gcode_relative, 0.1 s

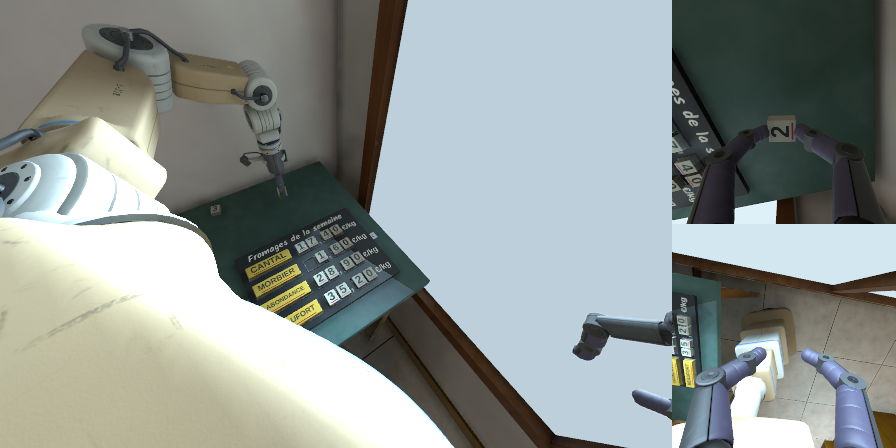R 293 -180 1134, 0 0 -100, -18 -98 0, 40, tips 0 -29 146, 0 28 147. L 368 524 935, 0 0 -100, 53 85 0, 25, tips 0 19 145, 0 -23 146. Base. Head 40 52. Camera 75 50 1437, 47 39 -79, 64 -77 0

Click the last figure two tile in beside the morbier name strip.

T1 G91 G1 X0.0 Y0.0 Z0.0 A0.0 B0.0 C0.0 S39.9
T2 G91 G1 X-6.6 Y-14.1 Z1.0 A0.1 B-0.1 C-10.0 S10.4
